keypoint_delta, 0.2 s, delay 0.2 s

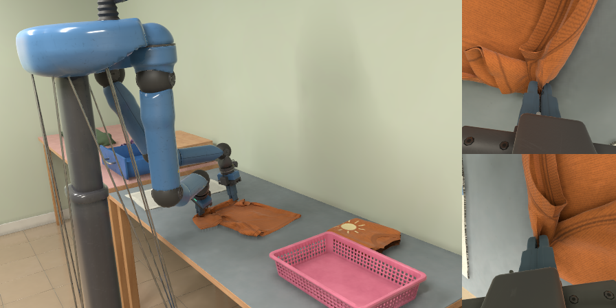R -174 727 1836, -9 82 57, 66 48 -58, 3. L -32 729 1986, 15 99 0, -81 13 57, 6. Base. Camera 759, -2 25 97, 100 6 0

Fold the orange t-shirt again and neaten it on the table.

R498498505490496505511511485 L503504494483499522502501508 B500500500
